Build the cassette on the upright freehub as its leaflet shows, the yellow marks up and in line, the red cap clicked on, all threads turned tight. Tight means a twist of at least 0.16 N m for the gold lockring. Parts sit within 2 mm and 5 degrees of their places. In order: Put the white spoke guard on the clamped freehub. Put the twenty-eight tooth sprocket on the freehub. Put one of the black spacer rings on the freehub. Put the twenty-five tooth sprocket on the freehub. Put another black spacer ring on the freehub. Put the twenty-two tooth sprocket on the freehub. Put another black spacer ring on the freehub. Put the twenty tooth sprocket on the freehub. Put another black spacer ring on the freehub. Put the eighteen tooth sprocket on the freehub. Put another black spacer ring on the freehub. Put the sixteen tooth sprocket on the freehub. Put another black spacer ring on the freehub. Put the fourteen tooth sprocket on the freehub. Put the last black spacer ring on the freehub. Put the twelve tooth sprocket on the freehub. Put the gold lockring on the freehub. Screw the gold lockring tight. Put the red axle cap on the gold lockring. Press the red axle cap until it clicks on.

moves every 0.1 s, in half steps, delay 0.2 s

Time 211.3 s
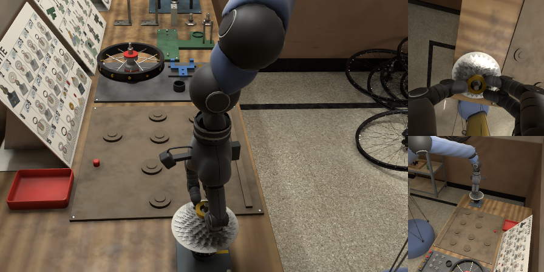C538 R511650381500600499477501597030t500473658i515525661m485525660e553518475

R501498499500598500500
R501498499500596500500t500509496i500490495m500492496e480534508
R501498499500598500500
R501498499500596500500
R501498499500596500500t500510496i500489495m500491496
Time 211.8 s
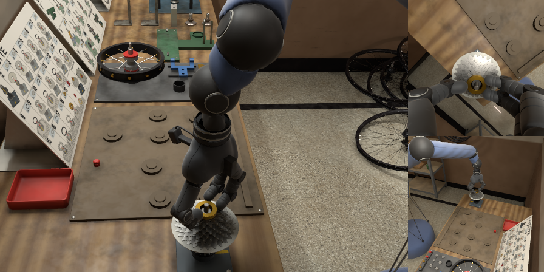C538 R511650381500600500571500570030t500473658i515526661m485525660e548525478

R501498499500596500500e484530507
R501498499500594500500
R501498499500594500500
R501498499500596500500e486528506
R501498499500596500500
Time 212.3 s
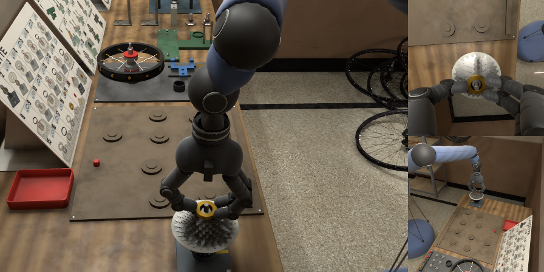C538 R511650381500600500599500487030t500473658i515526661m485525660e545531480

R501498499500596500500
R501498499500596500500e487524504
R501498499500594500500
R501498501500596500500
R503498500500594500500e489526506
